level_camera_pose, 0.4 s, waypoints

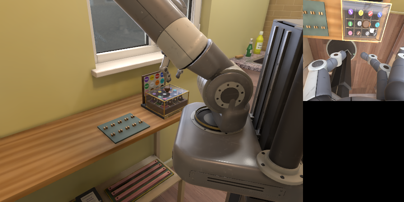R 101 315 883, 4 100 3, 75 -6 66, 40, tips 0 -33 176, 30 122 159, 0 31 178, -30 124 157. Base. Camera 543, 0 45 89, 100 1 0
R525579471504600503575494566040t500500500i500500500m500500500r500500500 B500500500

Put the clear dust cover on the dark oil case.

R525579470504600503575495566041t500499500i500503497 B501500500
